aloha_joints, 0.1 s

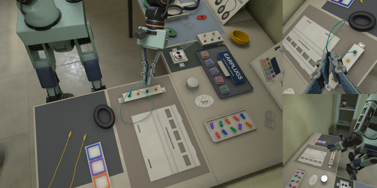R joints -54 33 14 108 -59 56 142, 392 364 947, 57 -22 -79, -52 -84 -14, 6. Torso joints 350. Base. Camera 762 240 1561, -45 13 -88, 22 98 3
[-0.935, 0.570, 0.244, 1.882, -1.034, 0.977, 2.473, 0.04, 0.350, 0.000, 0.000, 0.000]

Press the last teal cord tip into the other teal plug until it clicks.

[-1.039, 0.654, 0.218, 1.921, -1.167, 1.004, 2.527, 0.03, 0.350, 0.000, 0.000, 0.000]
